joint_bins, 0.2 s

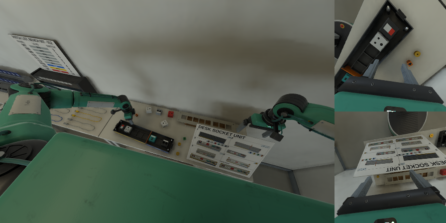R joints 86 70 -100 124 -99 80 -125, 450 -332 343, -1 0 -100, 0 100 0, 110. L joints 65 59 -108 94 72 -52 -22, 497 398 99, 0 -1 -100, 91 42 0, 66. Torso joints 877. Base. Head 14 55. Camera 125 17 857, 55 14 -82, 24 -97 0

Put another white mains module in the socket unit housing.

128 128 128 128 128 128 128 255 125 111 141 107 136 120 187 153 128 128 128 128 128 128
